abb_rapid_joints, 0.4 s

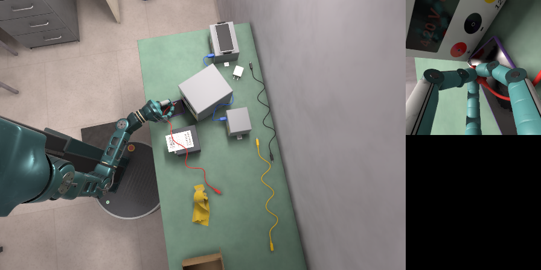R joints -92 -9 94 81 37 100, 199 421 52, 45 64 -62, -34 -52 -78, 2, tips 0 -3 146, 11 6 150, -10 6 150. Torso joints 706. Base. Camera 476 117 1253, -7 18 -98, 94 35 0
MoveAbsJ [-92.1,-9.4,94.3,80.7,36.9,99.6], vmax, fine, tool0;
g_MoveTo 1.9;
Set_thumb [0.0,-2.9,146.0];
Set_index [11.2,6.5,150.1];
Set_middle [-10.3,6.0,150.2];
Set_torso [706.5];
Set_base [0.0,0.0,0.0];

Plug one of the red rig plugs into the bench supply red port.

MoveAbsJ [-91.2,-7.8,93.2,82.0,36.8,98.6], vmax, fine, tool0;
g_MoveTo 16.4;
Set_thumb [0.0,0.3,144.4];
Set_index [-23.8,-6.5,120.1];
Set_middle [24.7,-7.1,120.2];
Set_base [0.1,0.0,0.0];
